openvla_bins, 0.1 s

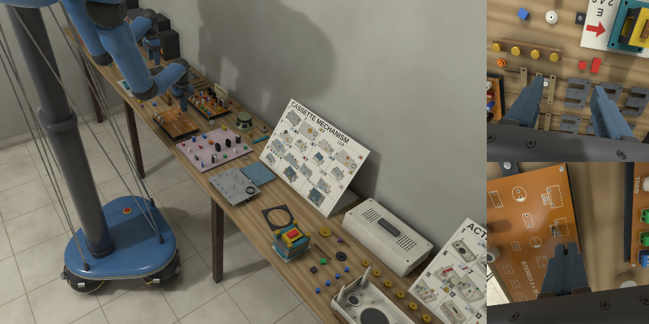R -292 -264 1826, -4 76 65, 81 -36 46, 3. L -464 -532 1940, -5 76 65, -57 -56 60, 60. Base. Camera 1068, 4 -76 -65

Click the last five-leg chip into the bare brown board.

116 121 137 128 128 128 1 128 128 128 128 128 128 162 128 128 128
